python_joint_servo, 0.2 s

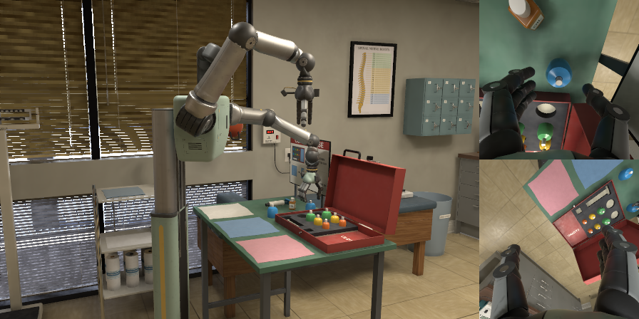R joints 149 11 -121 94 -70 56 77, 482 -50 533, 0 0 -100, 0 100 0, 126, tips 0 -75 145, 23 74 147, 0 74 147, -23 74 147. L joints 84 59 -111 79 -65 1 -38, 524 472 87, 0 1 -100, 85 53 0, 77, tips 0 48 145, 23 -46 147, 0 -46 147, -23 -47 147. Torso joints 836. Base. Camera 503 -1680 631, -17 97 -15, 99 17 0
right.servo_j([2.595, 0.190, -2.104, 1.648, -1.227, 0.973, 1.351])
right.gripper.move(0.126)
right.move_thumb(0.000, -0.075, 0.145)
right.move_index(0.023, 0.074, 0.147)
right.move_middle(0.000, 0.074, 0.147)
right.move_ring(-0.023, 0.074, 0.147)
left.servo_j([1.474, 1.035, -1.934, 1.372, -1.126, 0.024, -0.656])
left.gripper.move(0.077)
left.move_thumb(0.000, 0.048, 0.145)
left.move_index(0.023, -0.046, 0.147)
left.move_middle(0.000, -0.046, 0.147)
left.move_ring(-0.023, -0.047, 0.147)
torso.move(0.836)
base.move(0.000, 0.000, 0.000)

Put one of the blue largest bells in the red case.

left.servo_j([1.428, 1.014, -1.938, 1.336, -1.081, 0.023, -0.666])
left.gripper.move(0.078)
left.move_index(0.023, -0.047, 0.147)
left.move_middle(0.000, -0.047, 0.147)
